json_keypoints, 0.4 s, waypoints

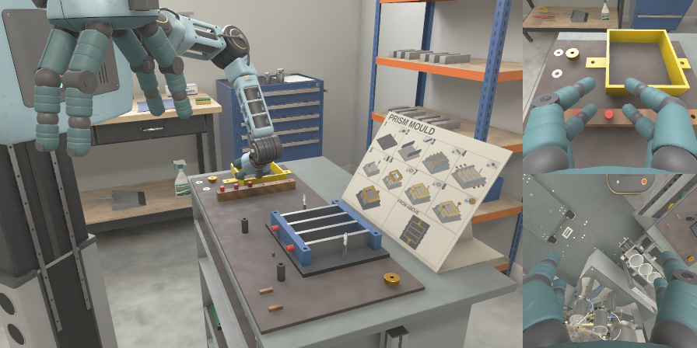R 429 -195 456, 0 0 -100, 0 100 0, 112, tips 19 -66 131, 19 66 131, -19 66 131, -19 -66 131. L 129 556 91, -59 57 -57, 70 72 0, 32, tips 18 24 131, 19 -24 132, -19 -24 131, -19 24 131. Base. Camera 709 -457 539, -44 82 -37, 89 46 -3
{"right": {"points": [428.4, -195.3, 575.9, 428.4, -261.2, 456.0, 428.7, -129.5, 455.9], "thumb": [18.6, -65.8, 131.2], "index": [18.6, 65.7, 131.2], "middle": [-18.6, 65.7, 131.2], "ring": [-18.6, -65.7, 131.2]}, "left": {"points": [199.3, 487.5, 159.0, 146.9, 575.1, 90.7, 110.4, 537.7, 90.7], "thumb": [18.1, 24.2, 131.4], "index": [18.6, -24.2, 131.5], "middle": [-18.6, -24.2, 131.0], "ring": [-18.6, 24.0, 131.0]}, "base": [0.0, 0.0, 0.000]}

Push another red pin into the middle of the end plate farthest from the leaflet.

{"right": {"points": [428.6, -195.3, 576.5, 428.5, -261.0, 456.4, 428.8, -129.3, 456.6]}, "left": {"points": [199.2, 487.5, 145.2, 144.2, 572.3, 76.7, 113.1, 540.5, 76.8], "thumb": [18.1, 21.2, 130.9], "index": [18.6, -20.2, 130.5], "middle": [-18.6, -20.7, 130.5], "ring": [-18.6, 21.0, 130.5]}, "base": [-0.2, -0.1, 0.000]}
